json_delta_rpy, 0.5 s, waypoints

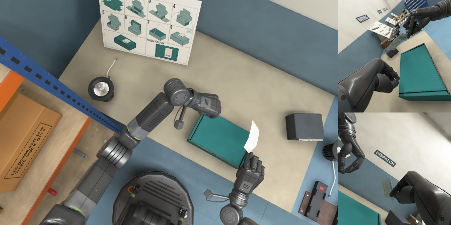R 480 -204 936, 91 3 -41, 41 1 91, 0, tips 8 49 121, 19 40 122, 7 44 74, -10 40 66, -22 39 60. L 563 -20 910, 6 -20 -98, -27 94 -20, 0, tips 15 -43 123, 21 -52 126, 4 -50 125, -12 -51 122, -28 -53 109. Base. Camera 322 53 1762, 21 9 -97, 42 -91 1

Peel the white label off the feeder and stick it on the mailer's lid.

{"right": {"position": {"x": 0.1, "y": 0.4, "z": 0.0}, "grip": 0.01, "thumb": {"thumb_x": 8.0, "thumb_y": -6.8, "thumb_z": 3.4}, "index": {"index_x": -1.4, "index_y": 10.1, "index_z": 3.4}, "middle": {"middle_x": 0.0, "middle_y": 0.0, "middle_z": -0.3}, "ring": {"ring_x": -0.1, "ring_y": 0.4, "ring_z": -0.7}, "little": {"little_x": 0.5, "little_y": 0.2, "little_z": -0.6}}, "left": {"position": {"x": -0.3, "y": -22.0, "z": 0.6}, "rotation": {"roll": 0.0, "pitch": -0.1, "yaw": 0.0}, "thumb": {"thumb_x": 0.8, "thumb_y": -2.9, "thumb_z": -1.0}, "index": {"index_x": -0.4, "index_y": 2.9, "index_z": -1.0}, "middle": {"middle_x": 0.2, "middle_y": 0.0, "middle_z": -0.5}, "ring": {"ring_x": 0.0, "ring_y": -0.6, "ring_z": 0.0}, "little": {"little_x": 0.1, "little_y": 0.0, "little_z": 0.0}}, "base": {"forward": 0.0, "left": 19.7, "turn_left": 0.1}}
